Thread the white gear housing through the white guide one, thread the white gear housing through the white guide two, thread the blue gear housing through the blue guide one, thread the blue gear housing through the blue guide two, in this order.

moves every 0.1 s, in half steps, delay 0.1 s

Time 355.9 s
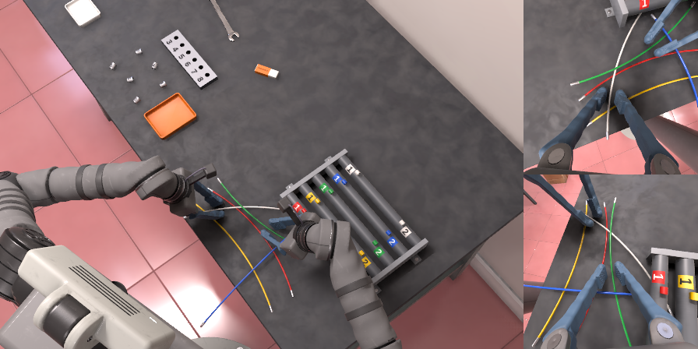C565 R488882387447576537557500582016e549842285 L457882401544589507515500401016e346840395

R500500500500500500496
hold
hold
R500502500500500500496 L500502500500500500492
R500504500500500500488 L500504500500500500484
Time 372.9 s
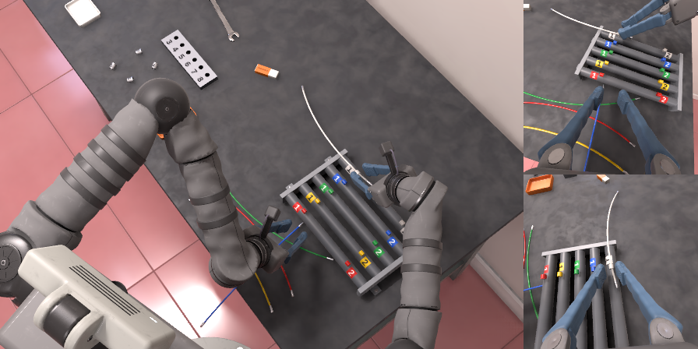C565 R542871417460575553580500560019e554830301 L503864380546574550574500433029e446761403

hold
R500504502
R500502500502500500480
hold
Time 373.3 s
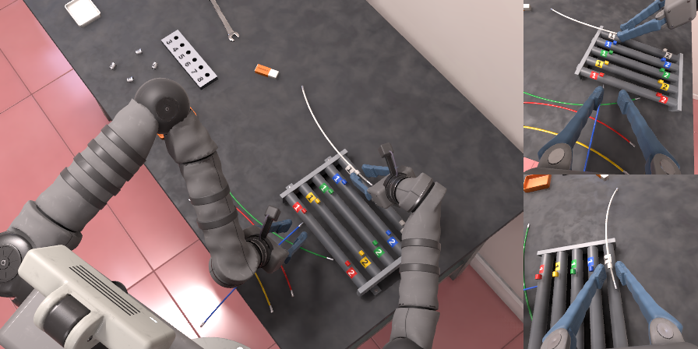C565 R542873418460574553580500560019e553830301 L503864380546574550574500433029e446761403

R500500500
R500500500500500500500
R502500498
R513498483
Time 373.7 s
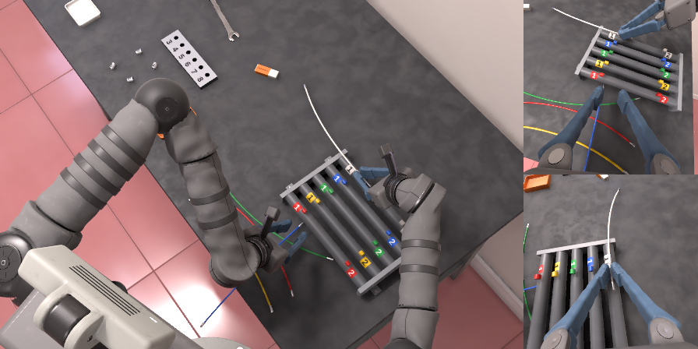C565 R542874418460574554580500560002e553831301 L503864380546574550574500433029e446761403

R527496463
R539496446
R545496438
R546498434
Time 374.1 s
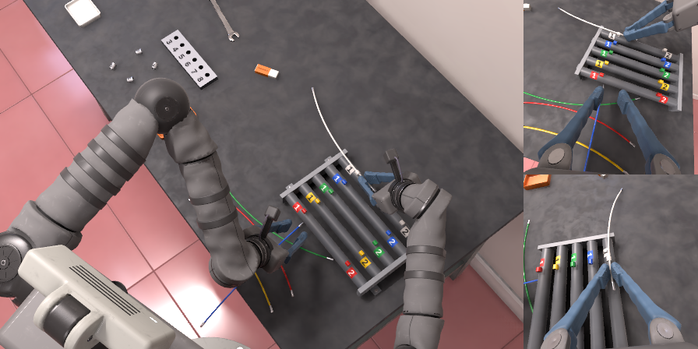C565 R545873413460574554580500560002e555830297 L503864380546574550574500433029e446761403

R546498434e519500442
R541500440
R534500451
R523500466
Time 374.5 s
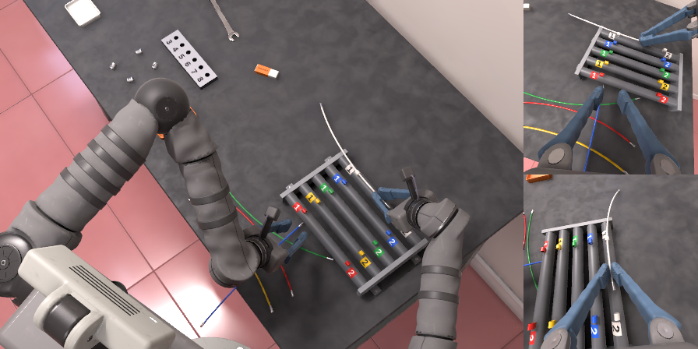C565 R553873403460574554580500560002e558830287 L503864380546574550574500433029e446761403

R516500476
R509500487
R505500491
R504500496
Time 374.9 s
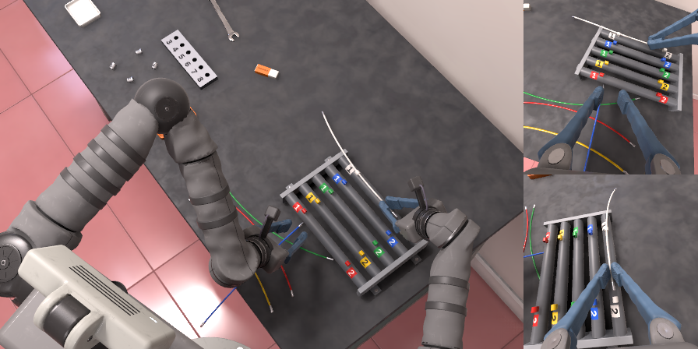C565 R556873398460574554580500560002e560830283 L503864380546574550574500433029e446761403

hold
hold
hold
R502502498
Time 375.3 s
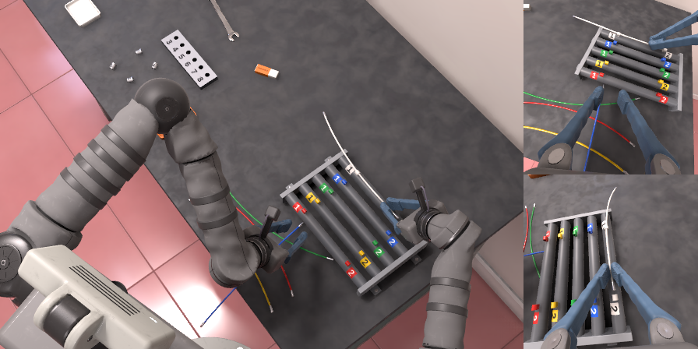C565 R556873398460574554580500560002e560830282 L503864380546574550574500433029e446761403

R504504496
R505504491
R507504489
R507502489
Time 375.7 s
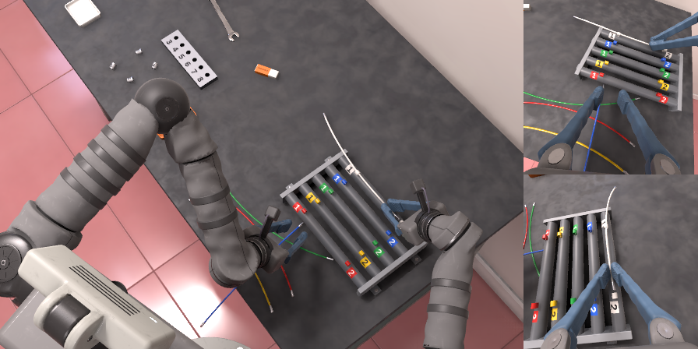C565 R557873397460574554580500560002e560830282 L503864380546574550574500433029e446761403

R507502489
R509500489
R509500487
R509500487
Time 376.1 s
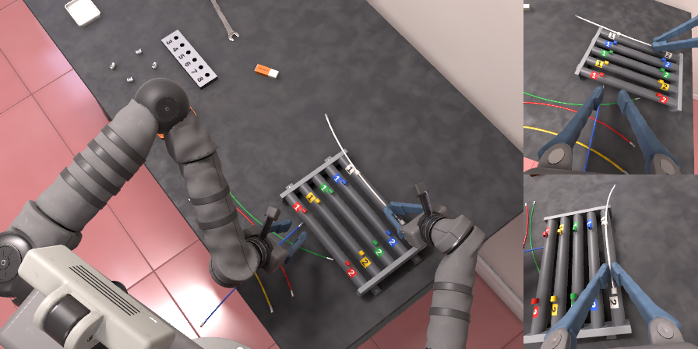C565 R558873395460574554580500560002e560829280 L503864380546574550574500433029e446761403

R509500489
R509500489
R509500489
R507500489
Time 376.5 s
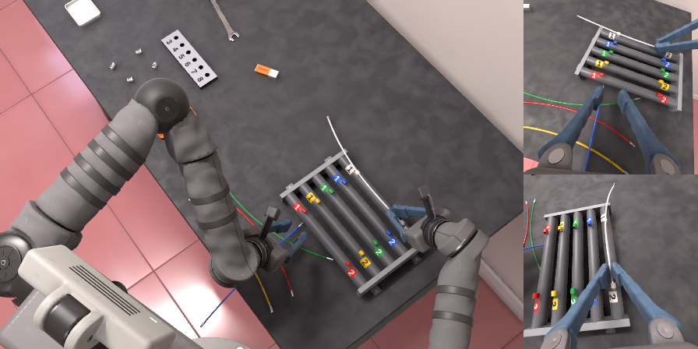C565 R560874393460574554580500560002e561829279 L503864380546574550574500433029e446761403

hold
R502500498
hold
hold
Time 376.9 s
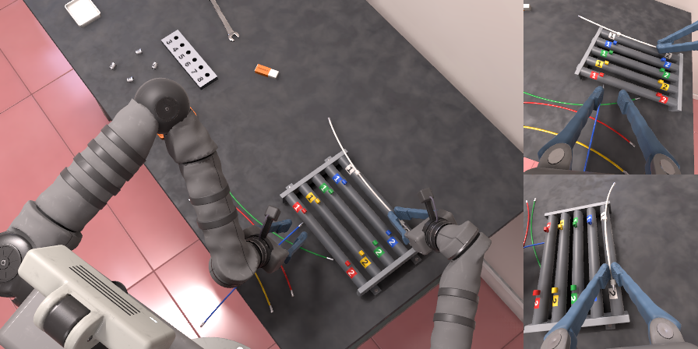C565 R560874392460574554580500560002e561829278 L503864380546574550574500433029e446761403

R500500500500500500517
hold
hold
hold
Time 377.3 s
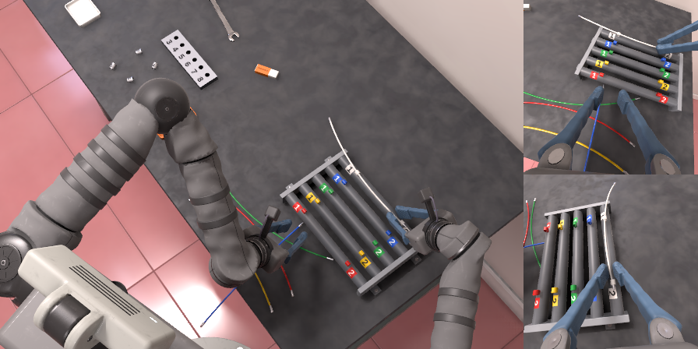C565 R560874392460574554580500560018e561829278 L503864380546574550574500433029e446761403

hold
hold
R493500509
R480500524
R469500537
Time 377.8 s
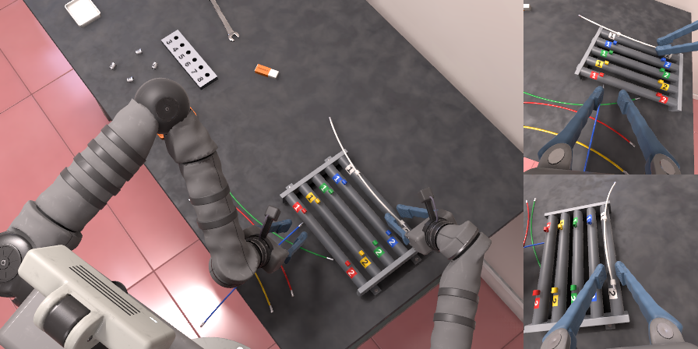C565 R560874392460574554580500560019e561829278 L503864380546574550574500433029e446761403

R464502541
R471502533
R482500522
hold
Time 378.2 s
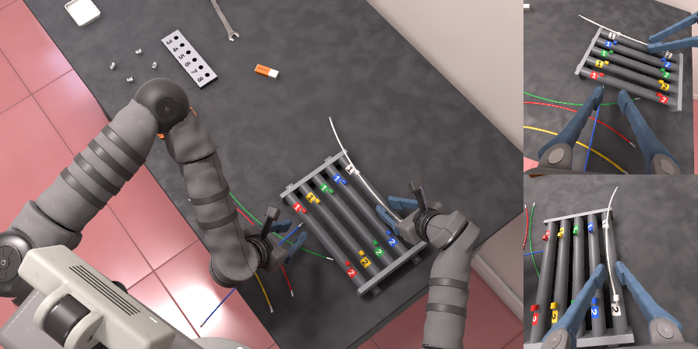C565 R555874398460574554580500560019e560830283 L503864380545574550574500433029e446761403

hold
R498500500500500500481
hold
hold
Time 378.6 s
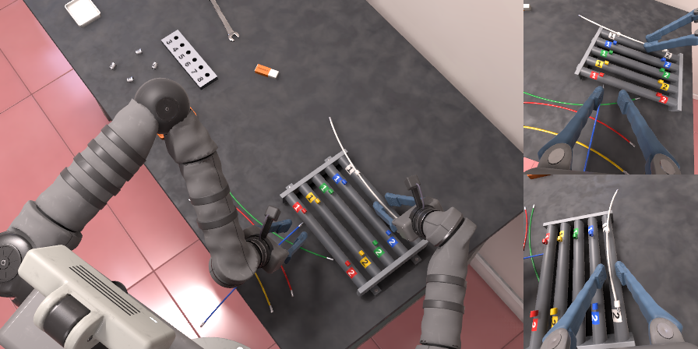C565 R554874400460574554580500560019e559830284 L503864380546574550574500433029e446761403

hold
hold
hold
R507500491
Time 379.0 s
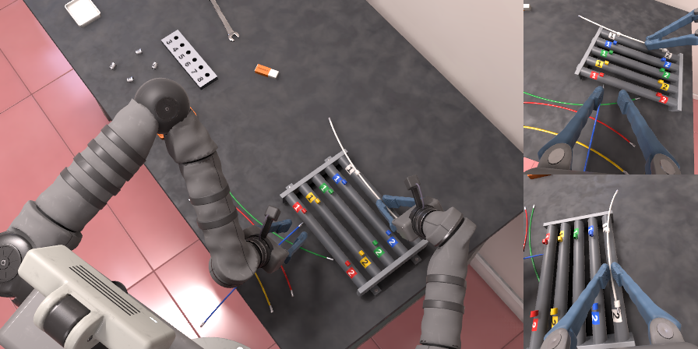C565 R554874400460574554580500560002e559830284 L503864380546574550574500433029e446761403

R518498478
R529498465
R535498461
R529498467
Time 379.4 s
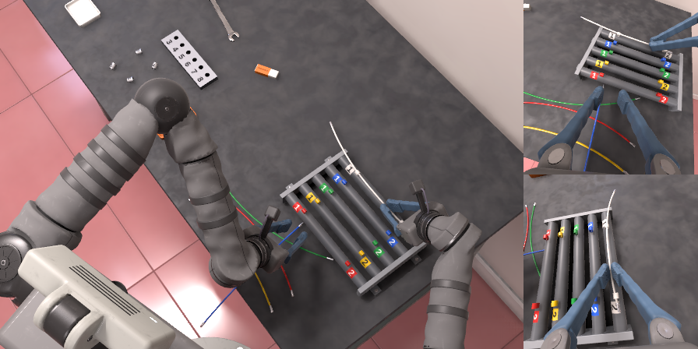C565 R557873396460574554580500560002e560829281 L503864380546574550574500433029e446761403

R518498478
R509498489
hold
hold
